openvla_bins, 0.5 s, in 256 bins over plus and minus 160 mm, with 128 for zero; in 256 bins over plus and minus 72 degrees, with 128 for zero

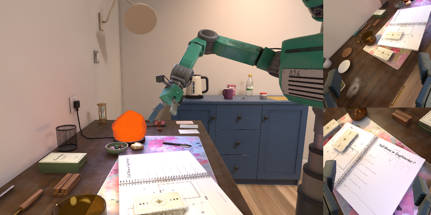R -5 36 804, -38 77 -50, -59 21 78, 116. L 238 16 212, -71 33 61, 67 8 74, 116. Base. Camera 351, 0 -98 -18

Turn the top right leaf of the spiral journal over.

193 181 144 149 153 87 255 128 128 128 128 128 128 255 128 128 128
